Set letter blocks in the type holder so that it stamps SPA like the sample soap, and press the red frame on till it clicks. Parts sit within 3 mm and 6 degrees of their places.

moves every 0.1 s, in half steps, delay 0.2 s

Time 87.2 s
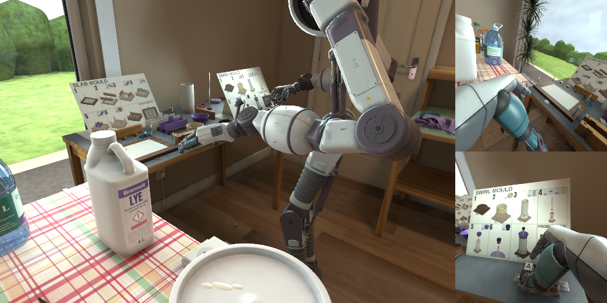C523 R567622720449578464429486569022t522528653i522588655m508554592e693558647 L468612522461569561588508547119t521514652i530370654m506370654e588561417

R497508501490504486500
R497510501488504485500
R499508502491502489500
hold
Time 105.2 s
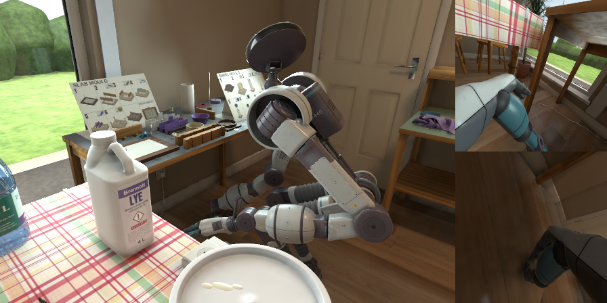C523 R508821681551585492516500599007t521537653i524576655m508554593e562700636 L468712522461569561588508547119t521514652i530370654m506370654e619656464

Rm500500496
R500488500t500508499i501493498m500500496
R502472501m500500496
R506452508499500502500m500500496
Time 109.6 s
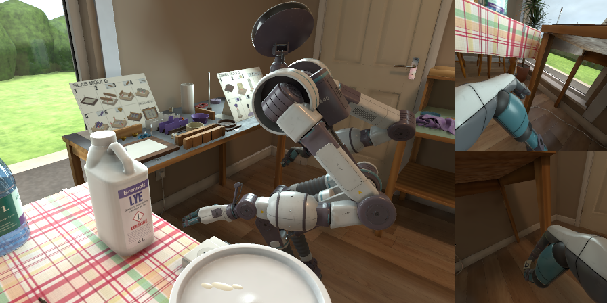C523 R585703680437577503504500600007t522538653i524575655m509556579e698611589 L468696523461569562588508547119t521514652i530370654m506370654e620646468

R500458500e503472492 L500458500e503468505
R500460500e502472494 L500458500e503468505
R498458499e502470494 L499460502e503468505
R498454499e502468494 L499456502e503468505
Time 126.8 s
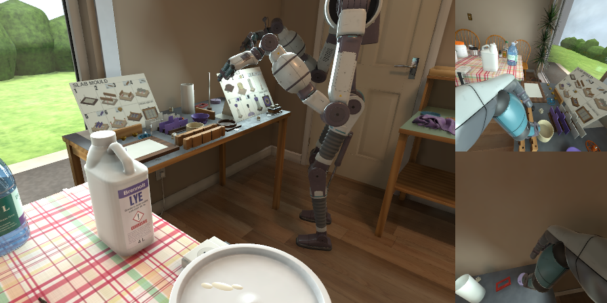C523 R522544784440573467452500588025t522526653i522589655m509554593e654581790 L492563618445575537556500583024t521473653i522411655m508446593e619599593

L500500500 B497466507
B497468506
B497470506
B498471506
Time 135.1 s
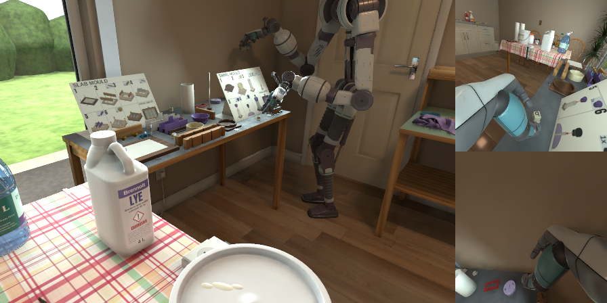C523 R524544819451573453431500572025t522526653i522589655m509554593e650581861 L550622691435576497495500600024t521473653i522411655m508446593e684600669

L497508492
L495506494
L497508494
L497508494
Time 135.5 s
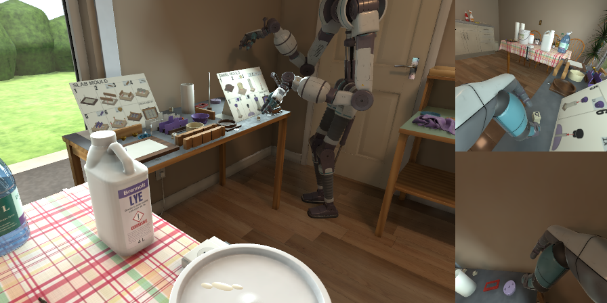C523 R524544819451573453431500572025t522526653i522589655m509554593e650581861 L549623690435576497495500600024t521473653i522411655m508446593e684600669

L497508494
L495506494
L495506494
L494508495
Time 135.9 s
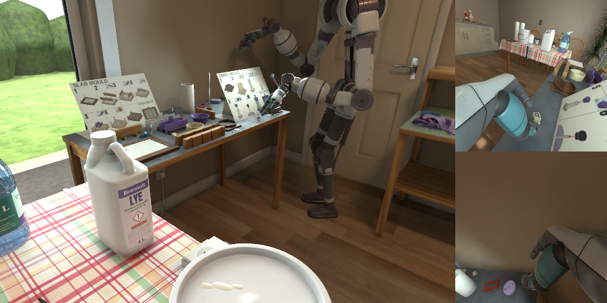C523 R524544819451573453431500572025t522526653i522589655m509554593e650581861 L549625689435576496495500600024t521473653i522411655m508446593e683600668

L494508495
L494508497
L494508497
L496510500
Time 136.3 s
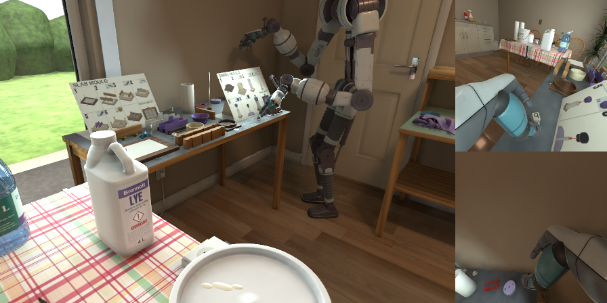C523 R524544819451573453431500572025t522526653i522589655m509554593e650581861 L547627688435576497495500600024t521473653i522411655m508446593e683600668

L496510500
L494508499
L494508499e490502495
L494510499e492500495
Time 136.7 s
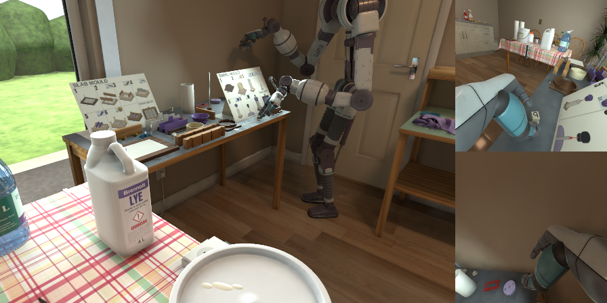C523 R524544819451573453431500572025t522526653i522589655m509554593e650581861 L546629687435576497495500600024t521473653i522411655m508446593e682600668

L496510500
L494506499
L500512500
L498510500
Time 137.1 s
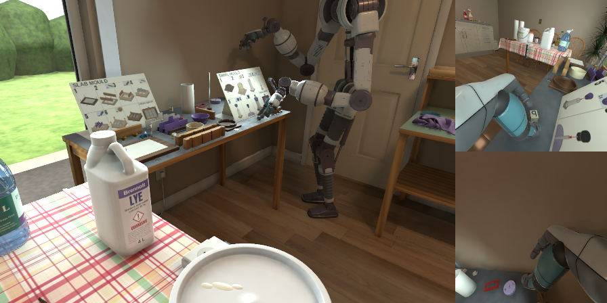C523 R524543819450573453431500572025t522526653i522589655m509554593e649581861 L545630687435576496495500600024t521473653i522411655m508446593e681600668

L498510500
L500512500
L500500500
Lt498501500
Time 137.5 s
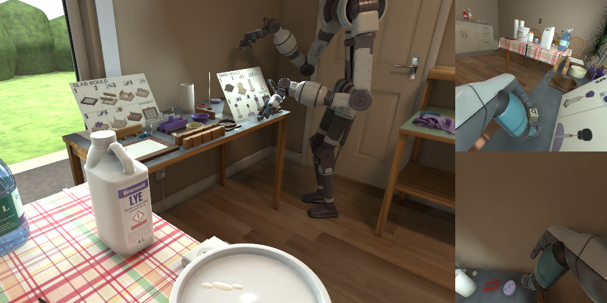C523 R524544819451573453431500572025t522526653i522589655m509554593e650581861 L544632687435576497495500600024t522473653i522411655m508446593e681600668

hold
hold
hold
hold
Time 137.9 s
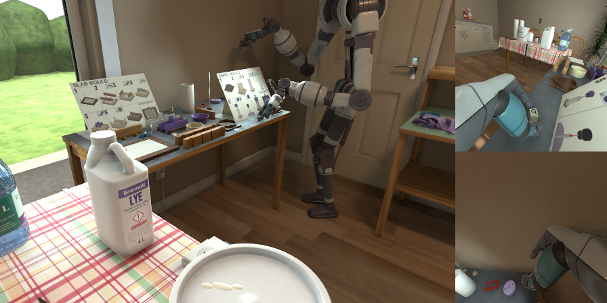C523 R524544819451573453431500572025t522526653i522589655m509554593e650581861 L544632687435576497495500600025t522473653i522411655m508446593e681600668

L500492500
L500486500
L500488500
hold
hold
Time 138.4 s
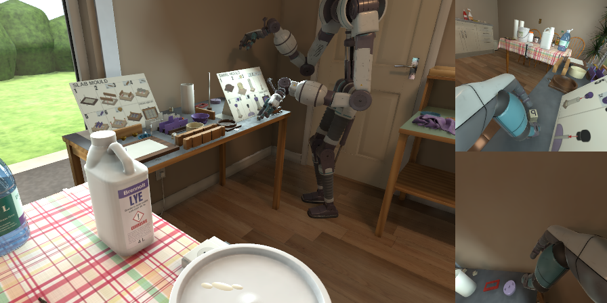C523 R524544819451573453431500572025t522526653i522589655m509554593e650581861 L544631687435576497495500600025t521473653i522411655m508446593e681600668

hold
L502500502t500496500i500503500
L504500504t500495500i500505500
Lt500495500
L502500500t500495500i500505500
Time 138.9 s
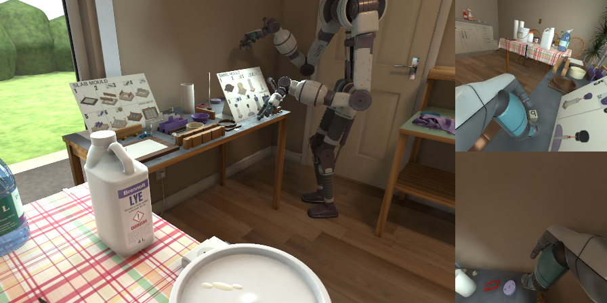C523 R524544819451573453431500572025t522526653i522589655m509554593e650581861 L545630687435576497495500600022t521471653i523412655m508446593e681600669

Lt500496500i500505500
Lt500496500i501505500
Lt500496500i501505500
Lt500496500i501505500
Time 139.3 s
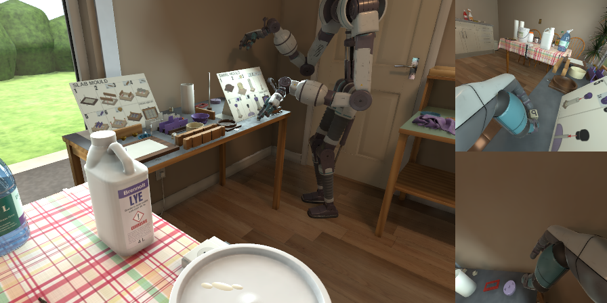C523 R524544819451573453431500572025t522526653i522589655m509554593e650581861 L545630688435576497495500600013t522466653i523419655m508446593e681600669

Lt500496500i500505500
Lt500495500i500505500
Lt500497499i500502499
Lt500494498i501506498m500500497
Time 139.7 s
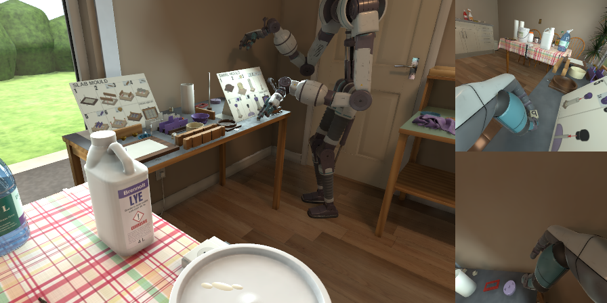C523 R524544819451573453431500572025t522526653i522589655m509554593e650581861 L545630688435576497495500600007t522462654i523424655m508446593e681600669

Lt500492497i501508497m500501496
Lm500500496
Lt501492498i501508498m500500496
L500490500m500500496
L500474502500502498500m500500496
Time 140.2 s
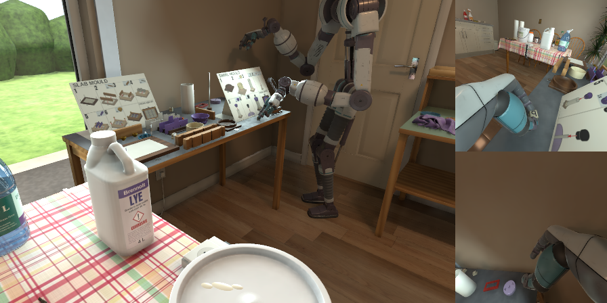C523 R524544819451573453431500572025t522526653i522589655m509554593e650581861 L545630688435576497495500600006t521461653i524424655m508446589e681600669

L500466502500508498500e496496482
L498464504502514496500m500500496e497494470
L498466504503520494500e499492462
L497468506503526494500m500500496e500490452
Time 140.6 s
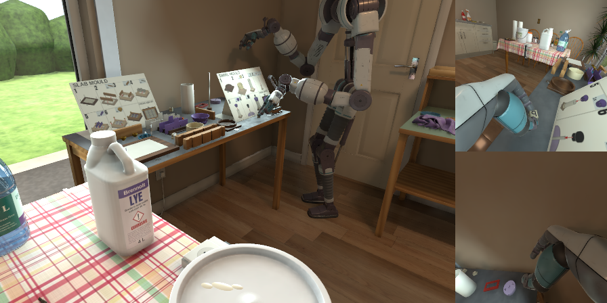C523 R524544819451573453431500572025t522526653i522589655m509554593e650581861 L545626688436577498497500600006t521461653i524424655m508446585e681600667

L497474506503532494500
L497478508503536492500m500499498
L495480508505536492500
L495486508505536492500e492476431
